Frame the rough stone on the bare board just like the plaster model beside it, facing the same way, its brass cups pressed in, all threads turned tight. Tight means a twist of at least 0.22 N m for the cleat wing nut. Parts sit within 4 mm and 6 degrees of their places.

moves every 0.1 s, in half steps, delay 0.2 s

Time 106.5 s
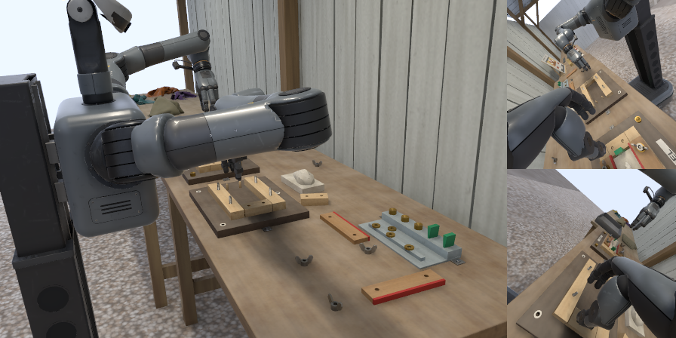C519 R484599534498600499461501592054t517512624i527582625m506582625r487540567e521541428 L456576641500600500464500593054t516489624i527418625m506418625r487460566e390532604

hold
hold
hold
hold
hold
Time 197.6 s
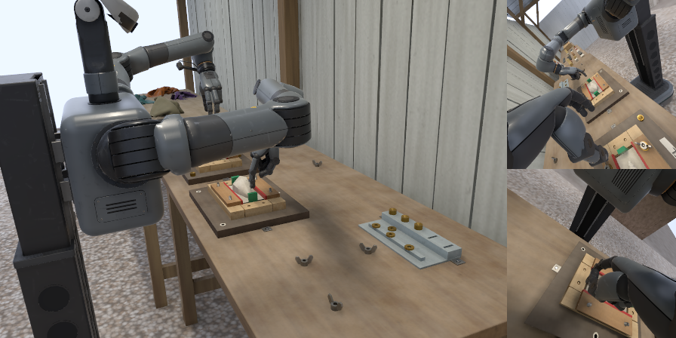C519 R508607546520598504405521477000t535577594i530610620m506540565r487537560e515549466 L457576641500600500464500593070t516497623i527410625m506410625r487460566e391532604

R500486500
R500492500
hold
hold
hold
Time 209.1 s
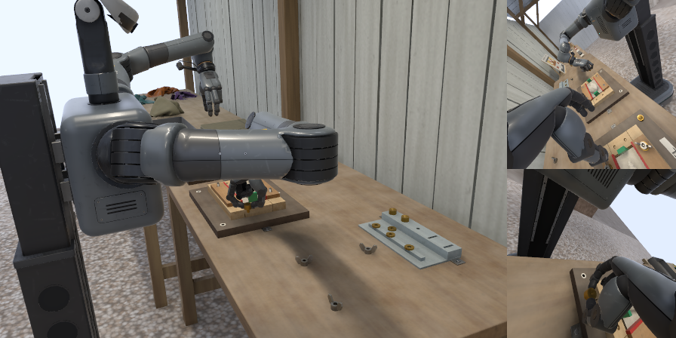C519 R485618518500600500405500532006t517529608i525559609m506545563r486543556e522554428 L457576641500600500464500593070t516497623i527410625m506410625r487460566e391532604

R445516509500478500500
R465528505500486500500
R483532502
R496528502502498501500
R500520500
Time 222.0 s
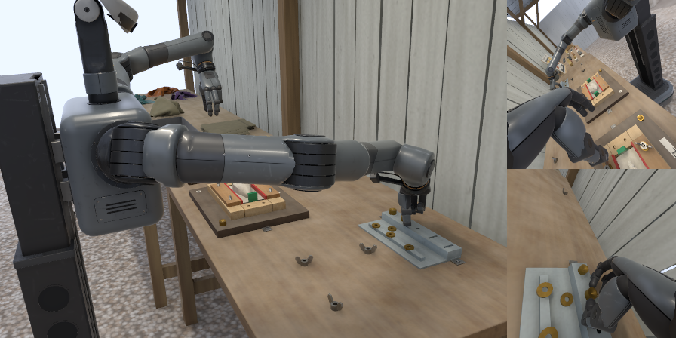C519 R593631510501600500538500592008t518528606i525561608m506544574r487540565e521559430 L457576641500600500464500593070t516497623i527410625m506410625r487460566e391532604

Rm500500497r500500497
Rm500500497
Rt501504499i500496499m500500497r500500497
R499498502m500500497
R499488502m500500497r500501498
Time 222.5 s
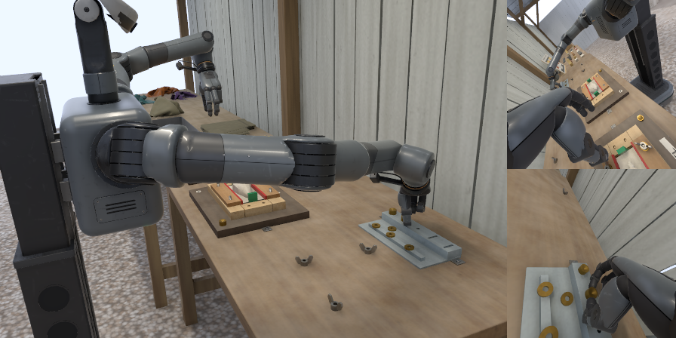C519 R593631510501600500538500592006t517529606i525560608m506544569r487540561e521559430 L457576641500600500464500593070t516497623i527410625m506410625r487460566e391532604

R496476505m500500497r500501498
R490460509500498500500e503472497
R475454521500494500500
R455460535498492499500t501505499i500494498m500501499r500501499
R438474547500488500500
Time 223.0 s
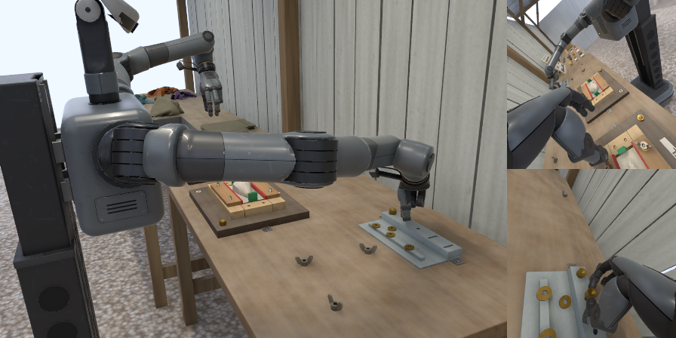C519 R592625512501600500537500593006t517530607i525560609m506544564r487541557e522554429 L457576641500600500464500593070t516497623i527410625m506410625r487460566e391532604

R424482557500486500500
R419490560499484502500
R415492565499484502500e502484520
R415494565500484500500e502486523
R415494565502484501500e501490524
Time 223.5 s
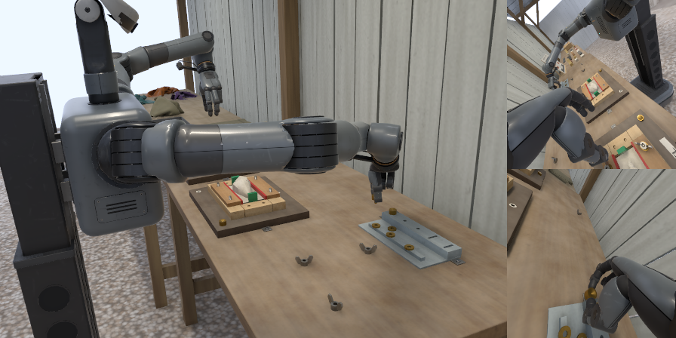C519 R573619526500600499525500597006t517529608i525559609m506545564r487542557e522550430 L457576641500600500464500593070t516497623i527410625m506410625r487460566e391532604

R416494563502484501500e501494530
R415494565500484500500e500496534
R415492565500484500500e499496538
R413494563502484501500e498494543
R416494563502484501500
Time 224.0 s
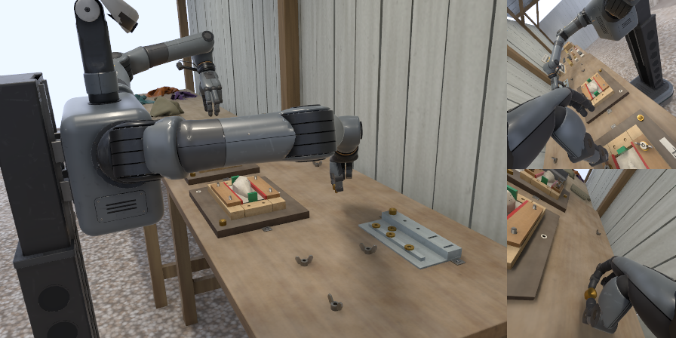C519 R549618544500600500510500599006t517529608i525559609m506545564r487542557e522548439 L457576641500600500464500593070t516497623i527410625m506410625r487460566e391532604

R415494565500484500500
R416494563500484500500
R418494561502484501500
R424498557500486500500e486496554
R438508547500488500500
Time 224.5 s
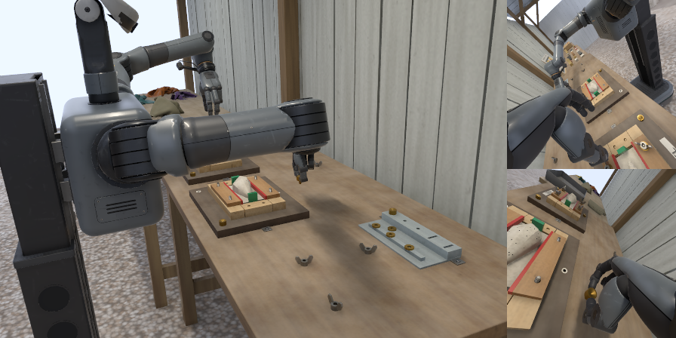C519 R526616562500600500495500600006t517529608i525559609m506545564r487542557e520548452 L457576641500600500464500593070t516497623i527410625m506410625r487460566e391532604

R456520534502492501500
R477532518502496501500
R493538505
R498536499
R500528500
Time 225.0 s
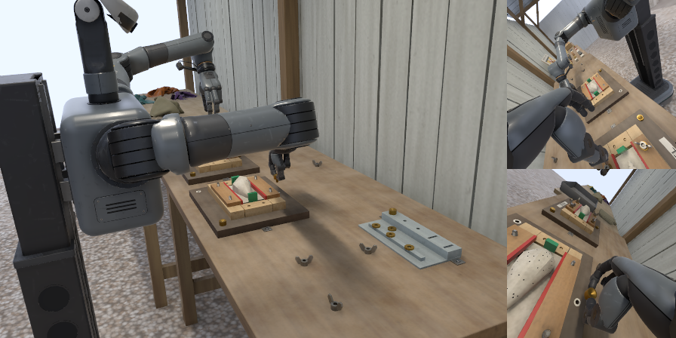C519 R513621572499600500487500599006t517529608i525559609m506545564r487542557e517551461 L457576641500600500464500593070t516497623i527410625m506410625r487460566e391532604

R500514500
R500506500
hold
hold
hold
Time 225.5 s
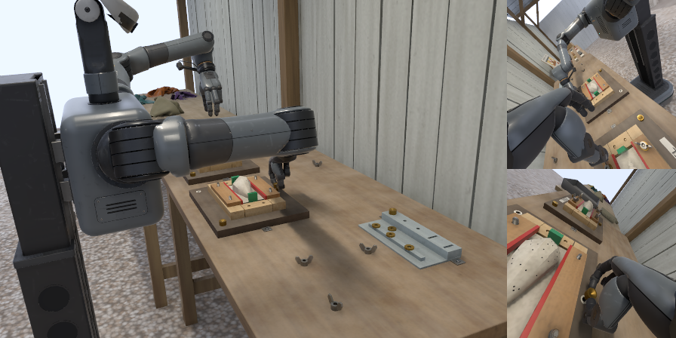C519 R513626572499600500487500599006t517529608i525559609m506545564r487542557e517554462 L457576641500600500464500593070t516497623i527410625m506410625r487460566e391532604

hold
R501500498
R501502498500500503500
R503504497502500504500
R501508498503500503500
R501510498502500501500
R500510500
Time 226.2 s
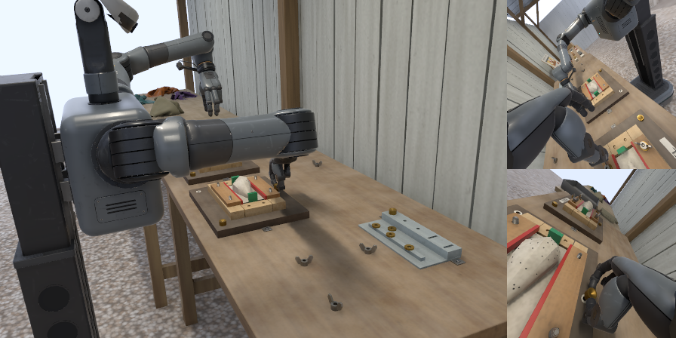C519 R514627571498600501487499599006t517529608i525559609m506545564r487542557e517555461 L457576641500600500464500593070t516497623i527410625m506410625r487460566e391532604

R500506500
hold
hold
R500502500
R500506500
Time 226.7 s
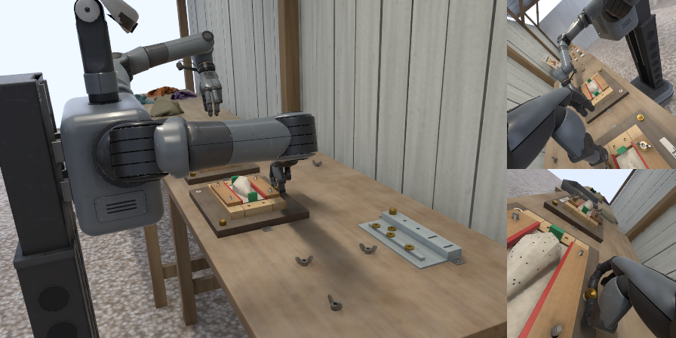C519 R514629571497600501487498599006t517529608i525559609m506545564r487542557e517556461 L457576641500600500464500593070t516497623i527410625m506410625r487460566e391532604

R500510500
R500510500
hold
hold
Rt501504499i499496498r500501500
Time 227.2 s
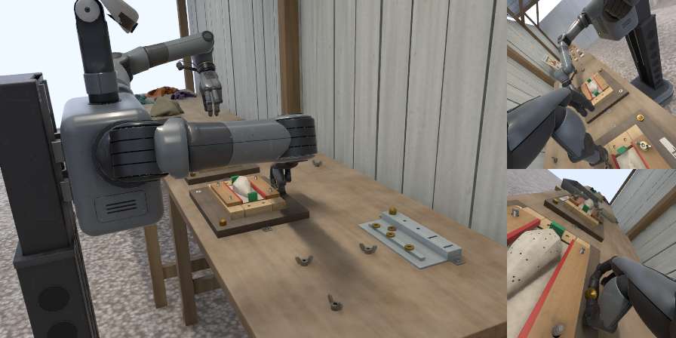C519 R514631571497600501487498599006t517529608i525559609m506545564r487542557e517557461 L457576641500600500464500593070t516497623i527410625m506410625r487460566e391532604

R498500499t501501499i500499499r500501500
Rt500499500i500501500r500499500
Ri500501500r500499500
R500496500t500498500i500502500
R500492500t500497500i500502500
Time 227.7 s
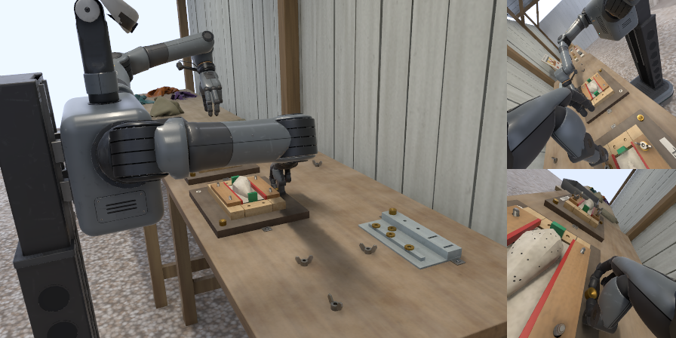C519 R513631571497600501487498599008t517528608i525561609m506545564r487542557e517557461 L457576641500600500464500593070t516497623i527410625m506410625r487460566e391532604

R500484500498500499500t500494500i501507500m500500502r500500502e500484500
R500480500498500496500t500496500m500499505r500499505e500478500
R500484500498500496500t500499500m500498507r500498506
R500490500497500497500m500499507r500499506
Rm500500506r500500505
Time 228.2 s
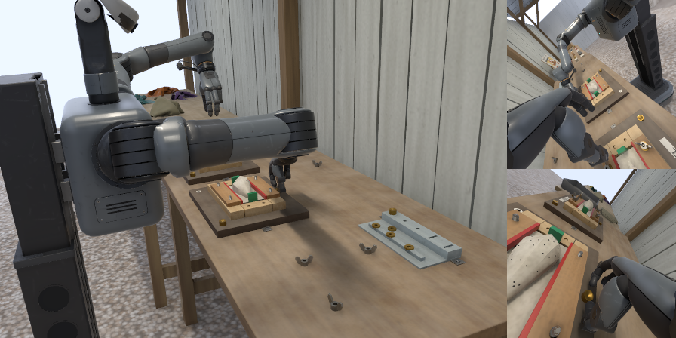C519 R514627571499600500487500599016t517523608i526568609m506544568r487541561e517554462 L457576641500600500464500593070t516497623i527410625m506410625r487460566e391532604

hold
Rr500500502
hold
Rt501503500i500497500m500500501
Rt500505500i499495500
Ri499495500
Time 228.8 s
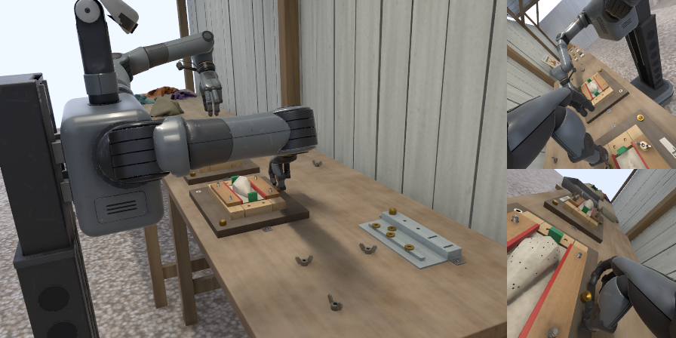C519 R514627571500600499487501599015t517524608i526568609m506543574r487540566e517553462 L457576641500600500464500593070t516497623i527410625m506410625r487460566e391532604

Rt500503500i500495500
Ri499495500
Rt500502500
Rt500502500
Rt500503500
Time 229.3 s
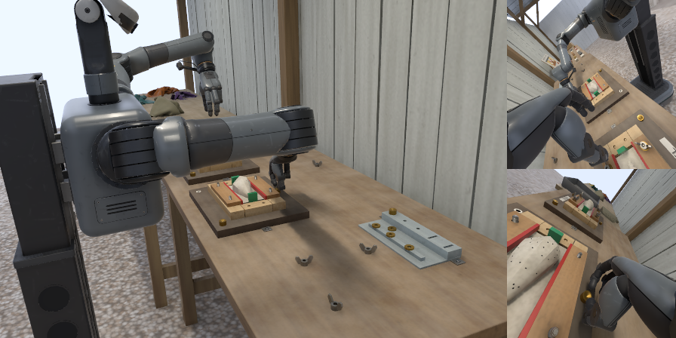C519 R514627571500600499487501599005t517530608i525560609m506543575r487540566e517553462 L457576641500600500464500593070t516497623i527410625m506410625r487460566e391532604

Rt500499500
Rt501504498i500495497m500500499r500500499
Rt500502500i500501500m500501500r500500501
Rr500500501
R500504500
R500508500i500501500
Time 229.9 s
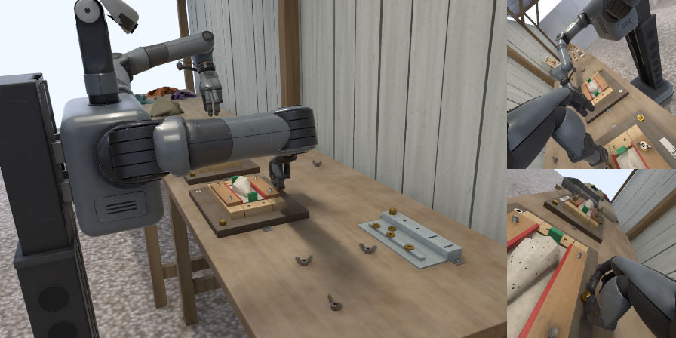C519 R514627571500600499487501599002t518533607i525559609m506544575r487540567e517553462 L457576641500600500464500593070t516497623i527410625m506410625r487460566e391532604

R500512500501502498500
R502516501m500499500
R500520500
R500526500
R500532500t500503500i500496498m500500499r500500499
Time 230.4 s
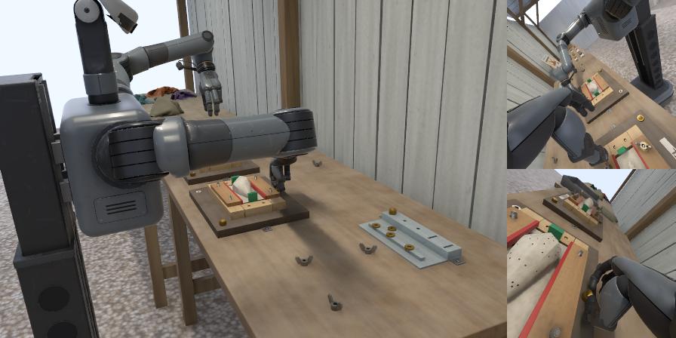C519 R514628571501600500488500599002t518534606i525560609m506544575r487540567e517554462 L457575641500600500464500593070t516497623i527410625m506410625r487460566e391532604

R500536500499500502500t501509498i499490495m500500497r500500497
R499538502t503517494i499483490
R500538500t503522491i498478485m500500497r500500497
Rt503518493m500500497r500500497
R502532491t502510498i499484491m500500497r500500497
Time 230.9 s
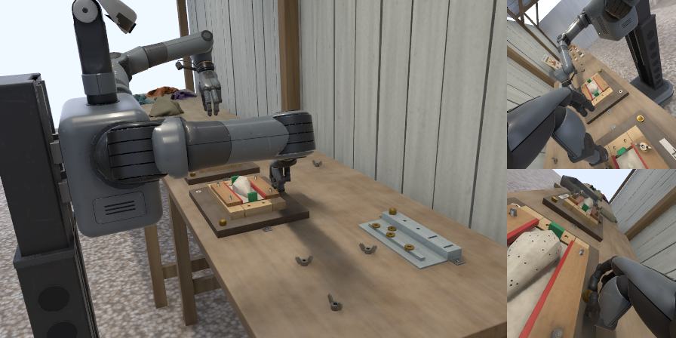C519 R513630573500600501488499599000t519543600i525555606m506544572r487540564e517556463 L457576641500600500464500593070t516497623i527410625m506410625r487460566e391532604

Rt501506501i499488494m500500497r500500497
Rt500502503i499491497m500500497r500500497
Rt500498504i500495499m500500497
Rt500496505i500497500r500500498
Rt500493506i500500501m500500501r500500501
